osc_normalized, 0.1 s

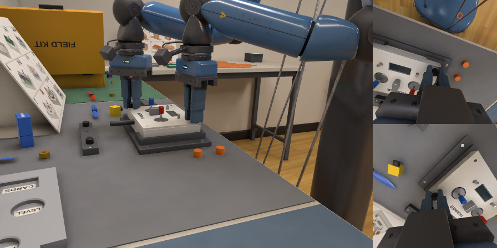R 482 -108 59, 0 0 -100, -89 46 0, 14. L 359 35 61, 0 0 -100, -25 97 0, 14. Base. Camera 543 634 238, -26 -92 -30, -96 26 3

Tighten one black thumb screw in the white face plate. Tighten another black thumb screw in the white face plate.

[0.000, 0.000, 0.000, 0.002, 0.000, -0.277, 0.37, 0.002, -0.003, 0.000, 0.005, -0.001, -0.276, 0.37, 0.000, 0.000, 0.000]
